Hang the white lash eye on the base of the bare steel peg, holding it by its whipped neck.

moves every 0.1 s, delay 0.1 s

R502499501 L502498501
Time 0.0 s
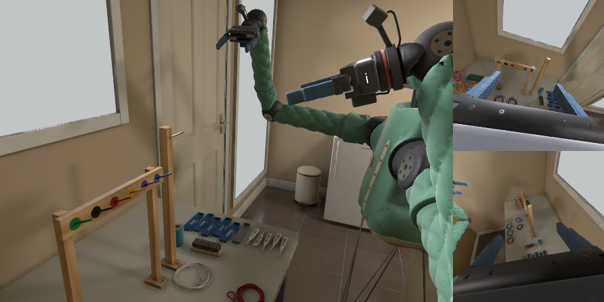C518 R505494537455552427413492548110e565566643 L532516385414532540541496591110e600612317

L501501502501499499500
L500505504502498498494
L497513508504496495500
L495522511507493492495
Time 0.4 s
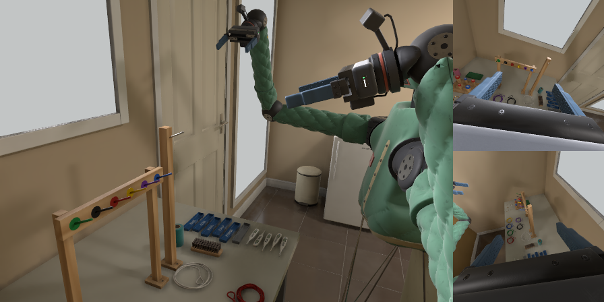C518 R505494537455552427413492548110e565566643 L531519386414534538538492592104e601613317

L493529514509491490500
L492533516510489489495
L491533516510489489500
L491533516510489488495
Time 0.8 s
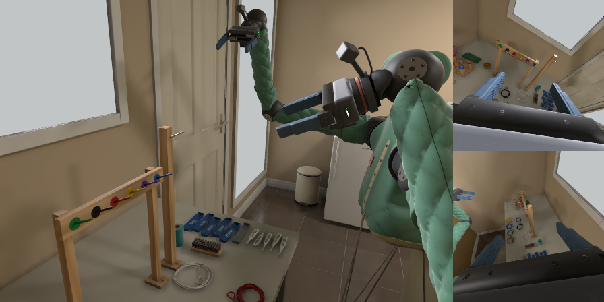C518 R505494537455552427413492548110e565566643 L527534392415542531521473594094e602617318

L491534516510489488500
L492534516510489488495
L492534516510490488500
L491533516511489488495e506496496
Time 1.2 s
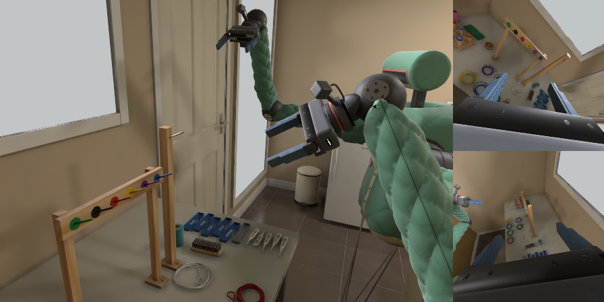C518 R505494537455552427413492548110e565566643 L522549399419553525499457590084e604618318

L490533516511489488500
L490533516510489488495
L491533517510489488500
L491534517511489488495
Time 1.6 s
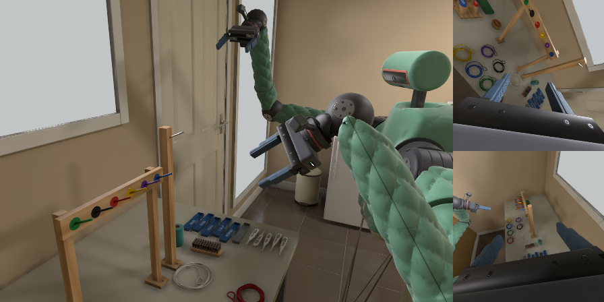C518 R505494537455552427413492548110e565566643 L517564406426563521476445580074e605615316

L490534516511489488500
L490533515511489488495
L490533516510490489500e499485496
L490534516510490488495e499483495
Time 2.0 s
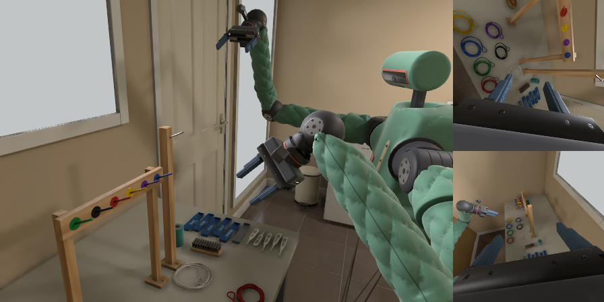C518 R505494537455552427413492548110e565566642 L512579412434572521454439565064e605612315

L490534516511489488500e497481496
L490533515511489488495
L490533515511489488500
L490532515510489489495
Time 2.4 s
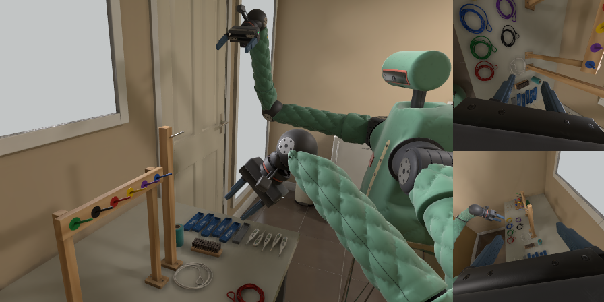C518 R505494537455552427413492548110e565566643 L507595419444580523434441546054e604605314

L490532515510489489500
L490532515511490488495
L489533515511490488500
L489534515511489488495
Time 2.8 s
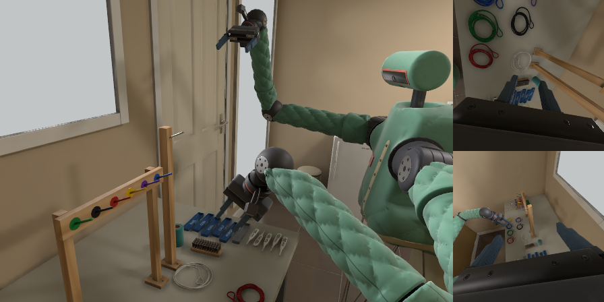C518 R505494537455552427413492548110e565566643 L502607424453584527420447528044e601601314

L489534514511489489500
L490533514511489489495
L489534515511489488500
L489533515510489488495
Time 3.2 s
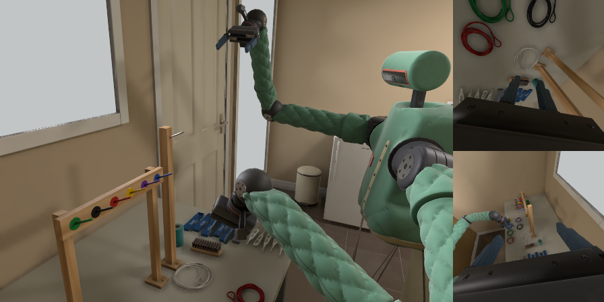C518 R505494537455552427413492548110e565566643 L496625431465587535408461503034e594616321

L489533515510489489500
L489534515511489489495
L489533514511490489500
L489534514511489488495
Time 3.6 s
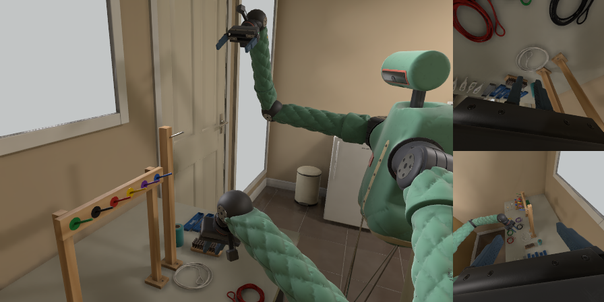C518 R505494537455552427413492548110e565566643 L491640437473586544404479483024e591631328

L489533513510489488500
L490529512509490490500
L492523510507492492500
L495515506505495495500
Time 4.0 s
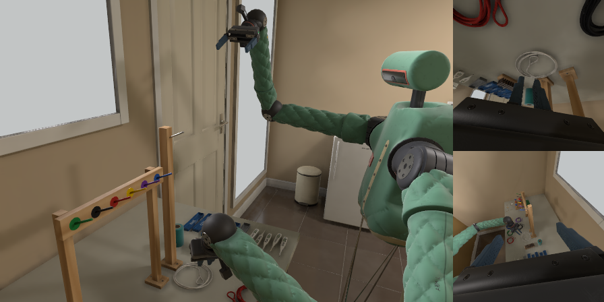C518 R505494537455552427413492548110e565566642 L486652442479583552405496469019e590641334

L498507503
L500502502501499499500
hold
hold
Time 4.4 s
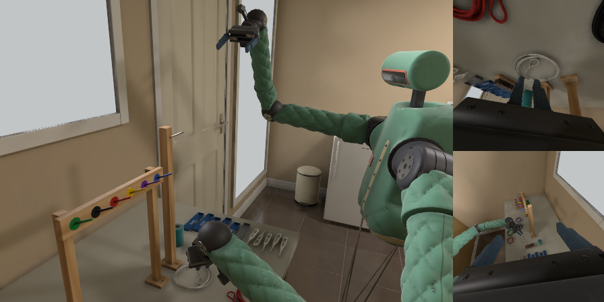C518 R505494537455552427413492548110e565566643 L485656443480582554406500465019e590645337

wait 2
L502497500
L502496500
hold
L502497501
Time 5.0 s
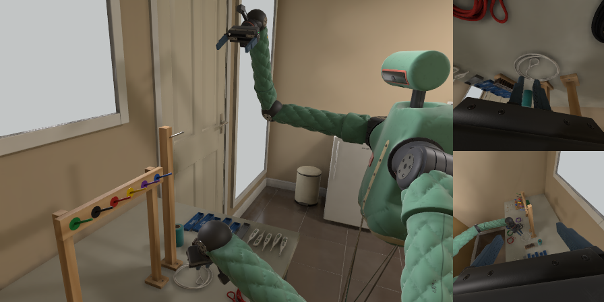C518 R505494537455552427413492548110e565566642 L485655443480582554406500465019e590644336

L502498501
hold
hold
L500503503
L499508507
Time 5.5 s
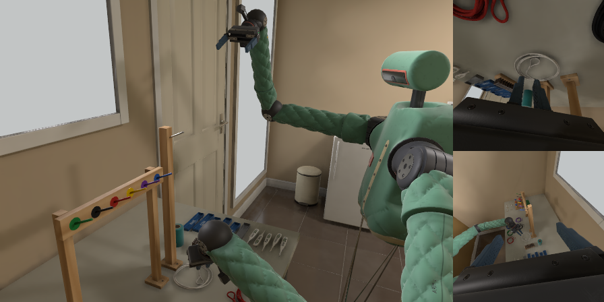C518 R505494537455552427413492548110e565566642 L485655443480582554406500465019e590644336

L497516513
L495522518
L494523518500500501500
L496520515
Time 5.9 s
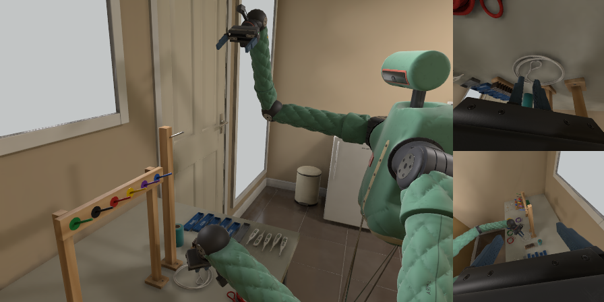C518 R505494537455552427413492548110e565566642 L483663449481582554406500465019e588651342

L498514510
L500509506
L501504503
L501500501
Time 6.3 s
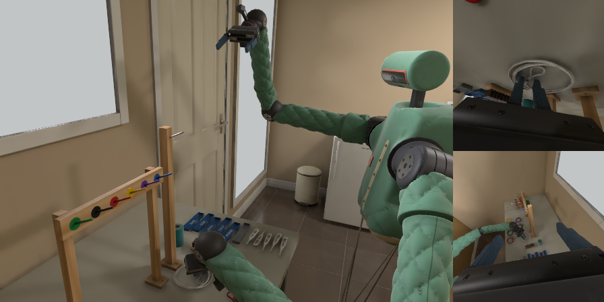C518 R505494537455552427413492548110e565566642 L482669452480582554406500465019e588653345

L501500501499500500492
hold
L501500501500500500500
L500500500500500500495
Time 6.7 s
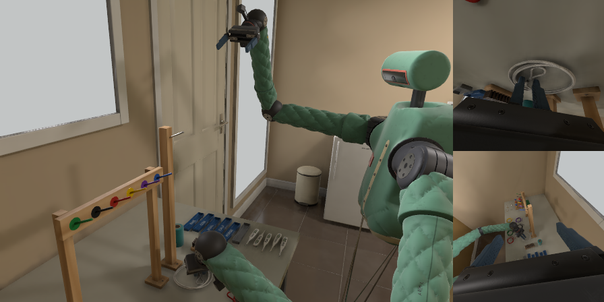C518 R505494537455552427413492548110e565566642 L482669452480582553406500466012e588653345

hold
L500500500500500501497
hold
R502498501
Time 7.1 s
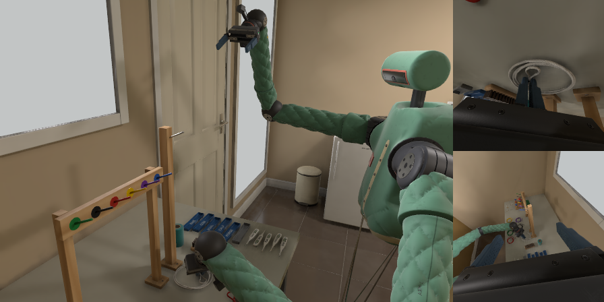C518 R505494537455552427413492548110e565566642 L482669452480582554406500466004e588653345

hold
hold
L500493501
L500484501
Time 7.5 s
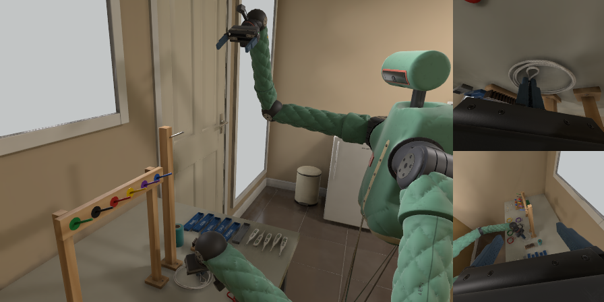C518 R505494537455552427413492548110e565566642 L482669452480582554406500466004e588653345

L502469501498503502500
L503458502496506504500
L504457503493510507500
L505462504492513509500
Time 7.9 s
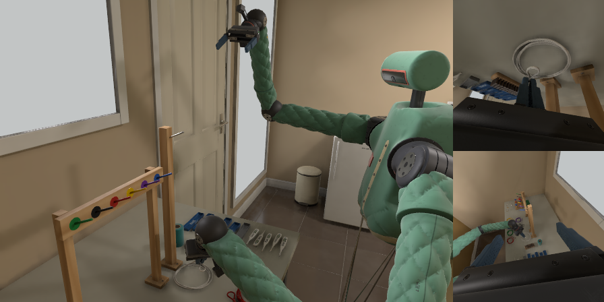C518 R505494537455552427413492548110e565566643 L482654453479584551404492474004e582647343

L505467504491514510500
L504472503491514510500
L504473503491515510500
L505474503491514509500
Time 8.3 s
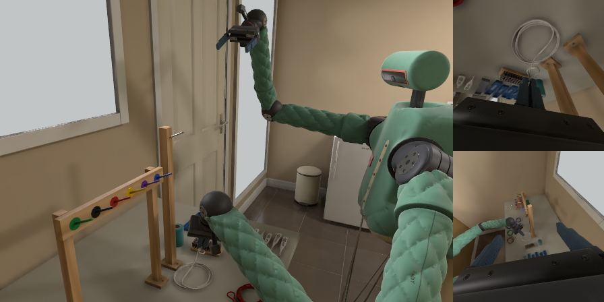C518 R505494537455552427413492548110e565566642 L484642454477587544403476497004e575640343

L505473502491514509500
L505474502491514510500
L504474502491514510500
L503475502491514510500
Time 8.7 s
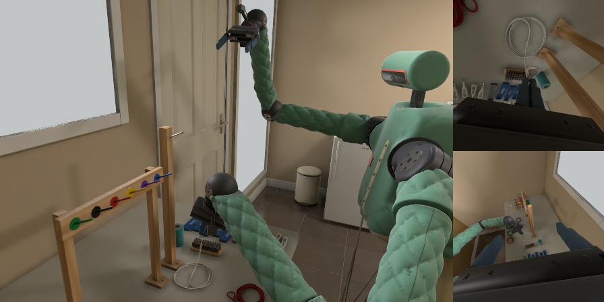C518 R505494537455552427413492548110e565566642 L485633455473589538408465518004e571635342

L504474501491514510500
L504475501491514510500
L503474501491514510500
L503474501491514510500
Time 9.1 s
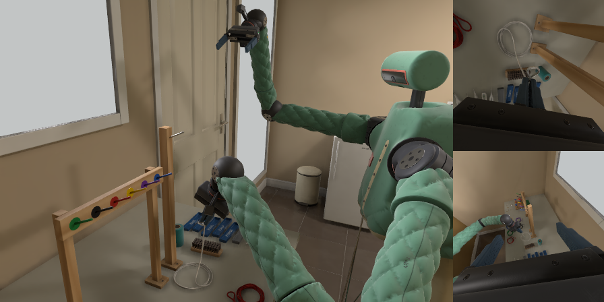C518 R505494537455552427413492548110e565566642 L486623455468589532420456541004e566628342

L503474500491514510500
L503475500491514510500
L502474500491514510500
L502474499490514510500
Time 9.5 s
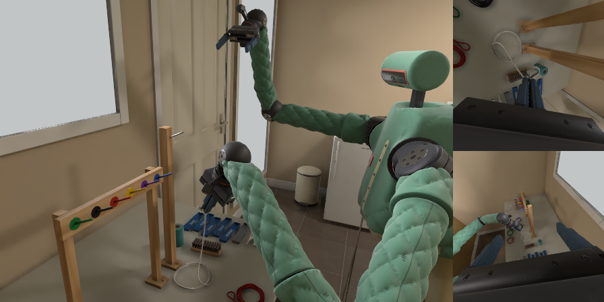C518 R505494537455552427413492548110e565566642 L487611455460588527441453565004e562621342

L501475499491514509500
L501475500491514509500
L501474500491514510500
L501474499491514510500
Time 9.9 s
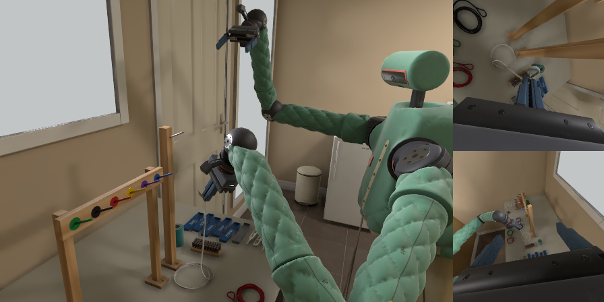C518 R505494537455552427413492548110e565566642 L487601454453585524463457582004e559615342

L501474499491514510500
L500474499491514510500
L500473498491514510500
L499473498491514510500
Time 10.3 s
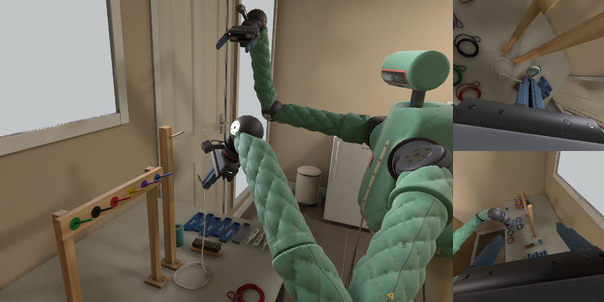C518 R505494537455552427413492548110e565566642 L486590453446581523487465593004e557609341

L499473499491514510500
L499473499491514510500
L498472499492514510500
L497471500491515510500
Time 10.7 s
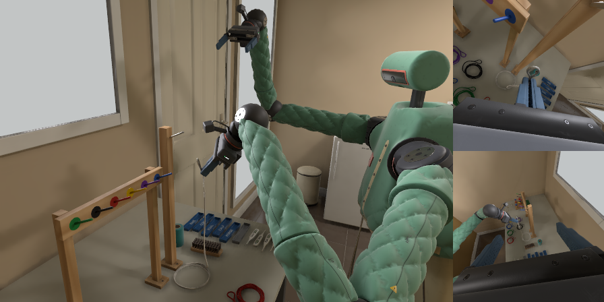C518 R505494537455552427413492548110e565566642 L485581452440576524508476597004e557605340

L496470500491515510500
L495469501491514510500
L493468502492513510500
L491467503493512509500
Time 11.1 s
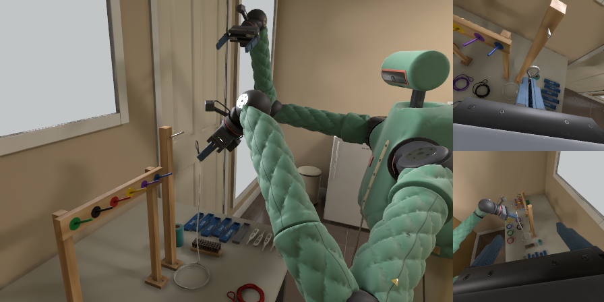C518 R505494537455552427413492548110e565566642 L483569452435571527531492595004e555600340

L491474504495508506500
L492482504497504503500
L496490503
hold
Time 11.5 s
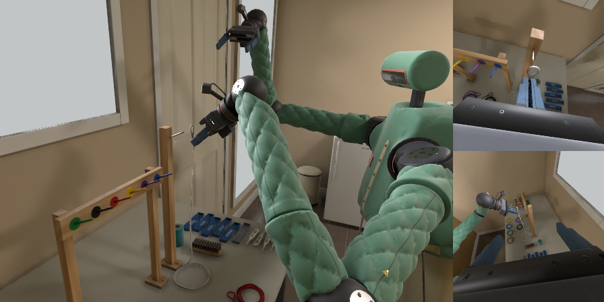C518 R505494537455552427413492548110e565566642 L479559454433568530541500591004e551596343

hold
hold
hold
hold
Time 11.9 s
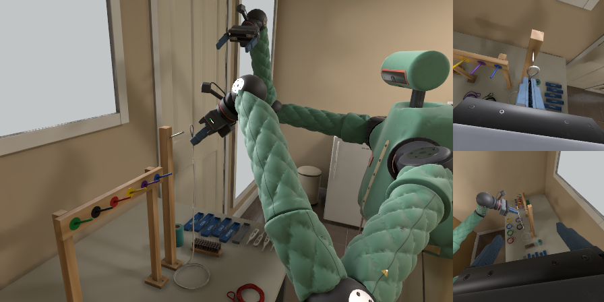C518 R505494537455552427413492548110e565566642 L479559453433568530541500591004e551596343

L501498502
hold
L502498502
hold
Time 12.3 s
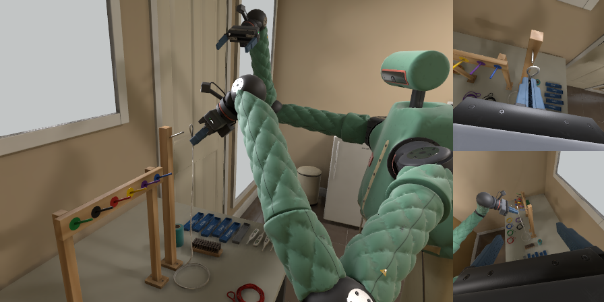C518 R505494537455552427413492548110e565566643 L478559454433568530541500591004e550596343

hold
hold
hold
hold
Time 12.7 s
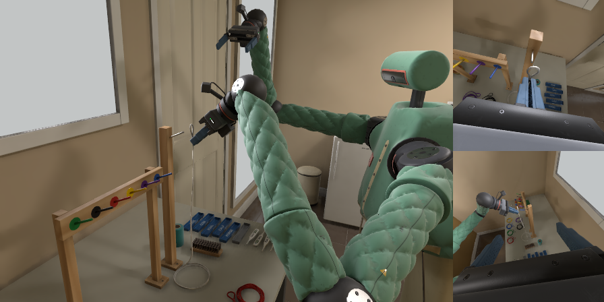C518 R505494537455552427413492548110e565566642 L479559454433568530541500591004e550596343

hold
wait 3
L497500502
L493503504
L490505505
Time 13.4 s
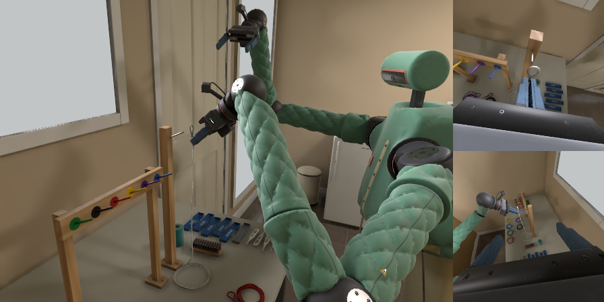C518 R505494537455552427413492548110e565566642 L478559454433568530541500591004e550596343

L490504505
L490504506
L490504506
L488505507
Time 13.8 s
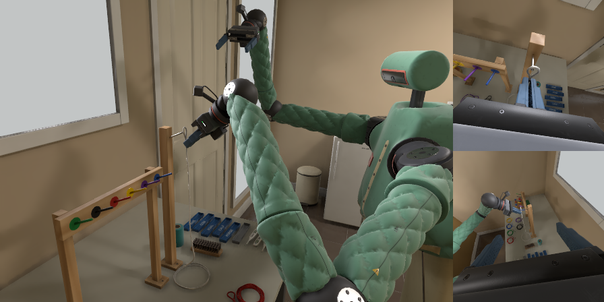C518 R505494537455552427413492548110e565566642 L473562456433568530541500591004e548598346

L487506508
L488507508
L490507506
L492506505
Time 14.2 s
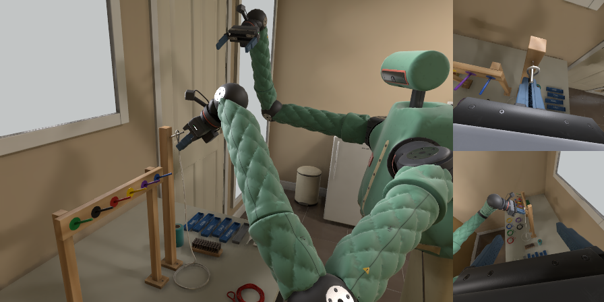C518 R505494537455552427413492548110e565566642 L466566459433568530541500591004e545601349

L494505504
L495504504
L496503503
L498501503
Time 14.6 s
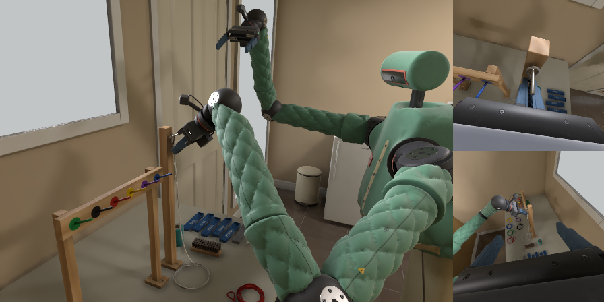C518 R505494537455552427413492548110e565566642 L463569460433568530541500591004e545602351

L500499502
hold
hold
hold
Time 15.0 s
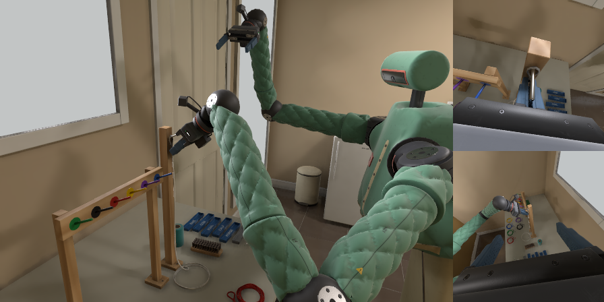C518 R505494537455552427413492548110e565566642 L462569461433568530541500591004e545602351

hold
hold
hold
hold
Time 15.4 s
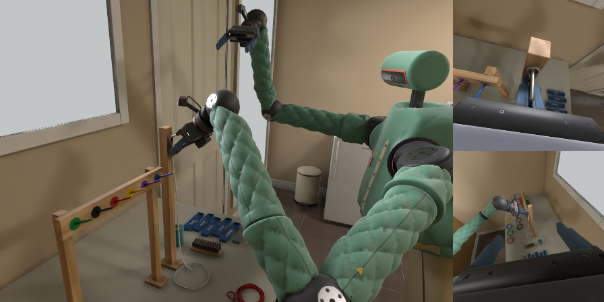C518 R505494537455552427413492548110e565566642 L462569461433568530541500591004e545602351

hold
hold
hold
hold
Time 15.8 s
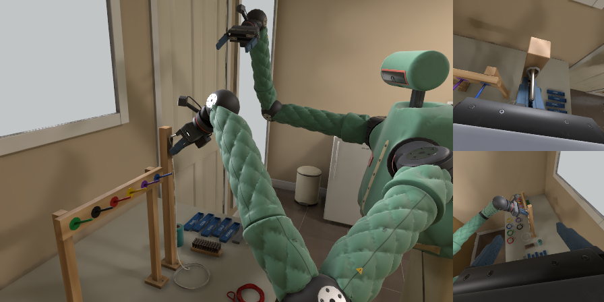C518 R505494537455552427413492548110e565566642 L462569461433568530541500591004e545602351

hold
hold
hold
hold
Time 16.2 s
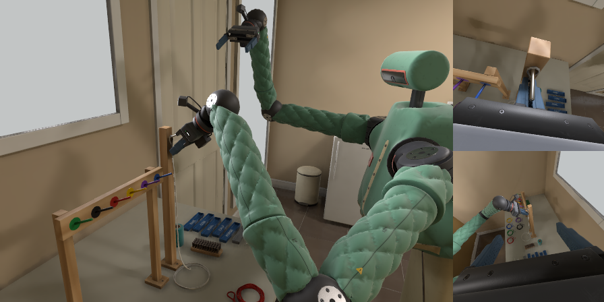C518 R505494537455552427413492548110e565566642 L462569461433568530541500591004e545602351

hold
hold
L502498501500500500516
hold
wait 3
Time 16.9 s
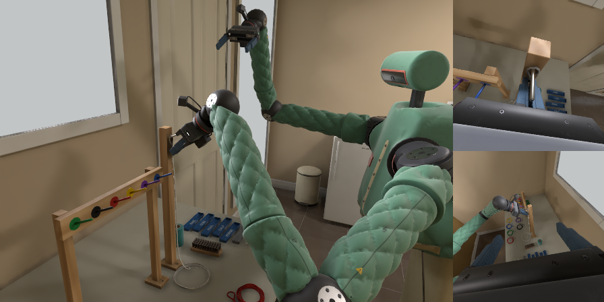C518 R505494537455552427413492548110e565566642 L462569461433568530541500591007e545602351

hold
L502498500500500500504
L504498499
L509496497500500500510
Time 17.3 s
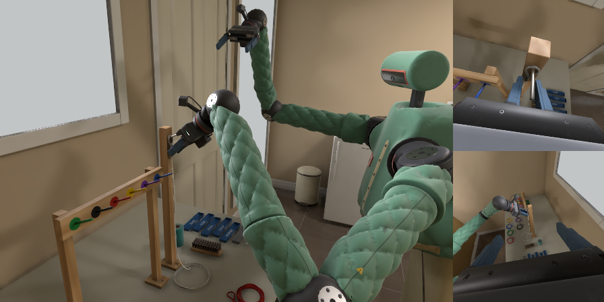C518 R505494537455552427413492548110e565566642 L463569460433568530541500591024e545602351

L518494493
L527492489500500501513
L535490486
L540489483500500500510
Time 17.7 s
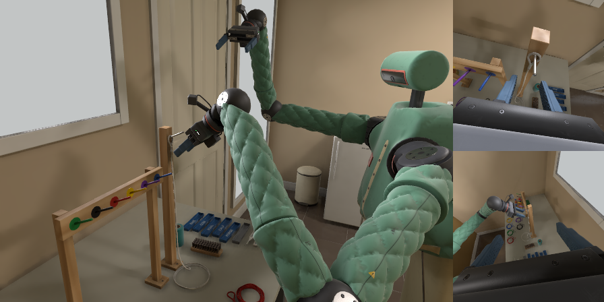C518 R505494537455552427413492548110e565566642 L471567457433568530541500591047e548601346

L538489484
L534491486500500499503
L525493490
L516495494
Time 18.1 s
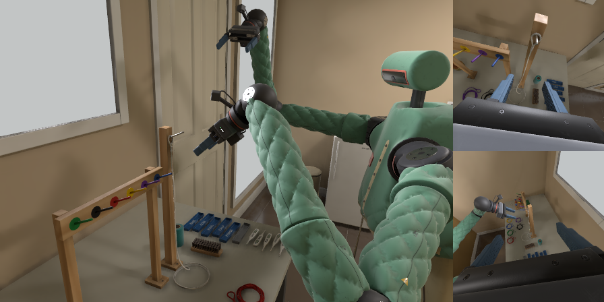C518 R505494537455552427413492548110e565566643 L487563450433568530541500591060e559596336

L508497498
L504498500
hold
hold
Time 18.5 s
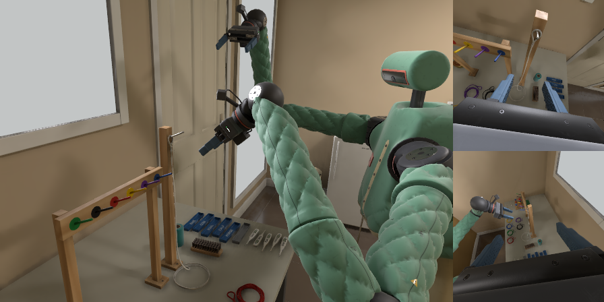C518 R504494537455552427413492548110e565566642 L489563449433568530541500591060e560596335

hold
hold
hold
hold
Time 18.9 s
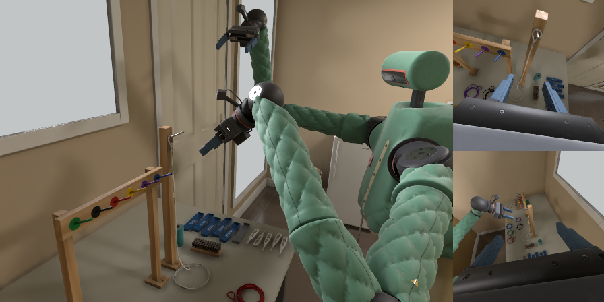C518 R505494537455552427413492548110e565566642 L489563449433568530541500591060e560596335

hold
hold
hold
hold
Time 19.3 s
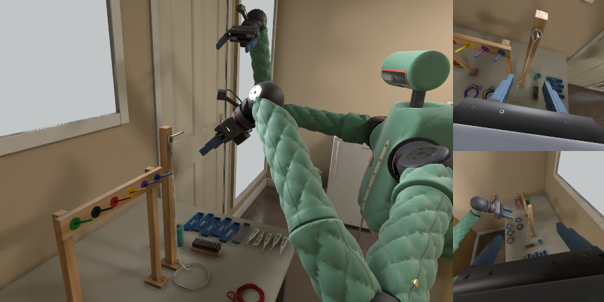C518 R505494537455552427413492548110e565566642 L489563449433568530541500591060e560596335

done
